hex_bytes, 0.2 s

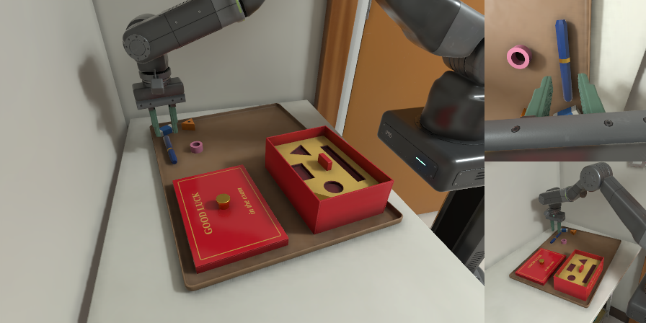R -199 365 662, 0 100 0, -93 0 -36, 32. Base. Camera 433, -1 58 82, 100 2 0

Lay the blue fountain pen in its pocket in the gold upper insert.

7F47FB93F800800800B55800800800
